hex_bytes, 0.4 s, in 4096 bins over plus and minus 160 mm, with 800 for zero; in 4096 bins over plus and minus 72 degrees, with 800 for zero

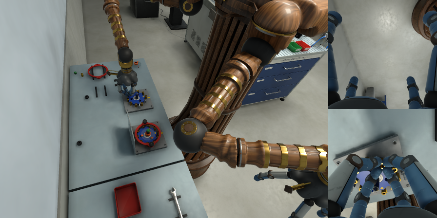R -153 856 838, 0 100 0, 75 0 66, 9, tips 0 -15 178, 14 0 178, 0 13 178, -15 0 178. L 510 653 178, 0 100 0, -85 0 52, 195, tips 0 110 179, 110 0 179, 0 -110 179, -110 0 179. Base. Camera 1763, 7 77 64, 100 -9 0

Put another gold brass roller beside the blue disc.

7F67FA83C7FE800809EFA80075C84E8E27F48788048E987A72F80A86F800800800800800800000800800800800800800800800800800800800800800800
